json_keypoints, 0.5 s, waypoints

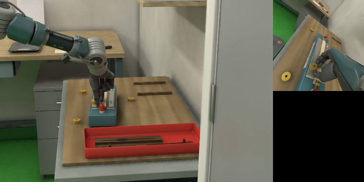R 446 -287 82, 2 0 -100, 20 98 0, 20, tips 16 31 125, 21 71 126, 6 61 125, -10 40 66, -21 39 59. Base. Camera 413 -1785 623, 10 94 -32, 99 -11 0
{"arm": {"points": [443.4, -286.3, 201.5, 441.4, -306.3, 81.5, 449.6, -267.3, 81.5], "thumb": [15.9, 31.3, 124.8], "index": [20.9, 70.7, 126.2], "middle": [6.3, 61.4, 125.4], "ring": [-9.5, 40.5, 66.0], "little": [-21.2, 39.1, 59.5]}, "base": [0.0, 0.0, 0.000]}

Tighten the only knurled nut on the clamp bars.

{"arm": {"points": [437.4, -284.4, 200.7, 435.4, -302.3, 80.6, 440.0, -266.4, 80.7], "thumb": [14.8, 29.0, 124.8], "index": [23.3, 68.2, 125.7], "middle": [6.3, 51.7, 125.4], "ring": [-9.5, 40.5, 66.1], "little": [-21.0, 39.1, 59.5]}, "base": [-0.3, 0.1, -0.001]}
